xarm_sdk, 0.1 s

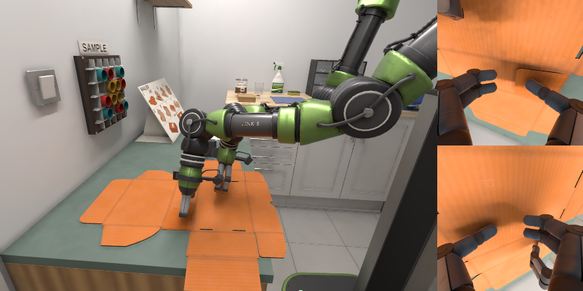R 538 -45 835, 17 40 -90, -7 91 40, 39, tips 0 -28 128, 12 28 130, -12 28 130. L 629 33 840, 14 -29 -95, 5 96 -28, 42, tips 0 32 129, 12 -28 130, -12 -28 130. Base. Camera 548 569 1240, -1 -93 -38, -100 -1 3
right.set_servo_cartesian([537.7, -45.2, 834.7, 156.1, 10.5, 179.6])
right.set_gripper_position(261)
right.move_thumb(0.0, -28.3, 128.4)
right.move_index(11.5, 27.5, 130.5)
right.move_middle(-11.5, 27.5, 130.5)
left.set_servo_cartesian([629.0, 33.4, 839.9, -163.4, 8.4, 179.8])
left.set_gripper_position(284)
left.move_thumb(0.0, 31.8, 128.6)
left.move_index(11.5, -27.5, 130.4)
left.move_middle(-11.5, -27.5, 130.4)
base.move(0.0, 0.0, 0.0)

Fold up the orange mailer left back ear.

right.set_servo_cartesian([536.7, -45.8, 821.6, 155.0, 10.0, 179.7])
right.set_gripper_position(389)
right.move_thumb(0.0, -49.3, 134.4)
right.move_index(11.5, 27.6, 130.4)
right.move_middle(-11.5, 27.6, 130.4)
left.set_servo_cartesian([624.5, 31.2, 872.6, -158.4, 8.0, 180.0])
left.set_gripper_position(267)
left.move_thumb(0.0, 29.2, 129.5)
left.move_index(11.5, -27.8, 130.5)
left.move_middle(-11.5, -27.8, 130.5)
base.move(0.0, -0.1, 0.0)
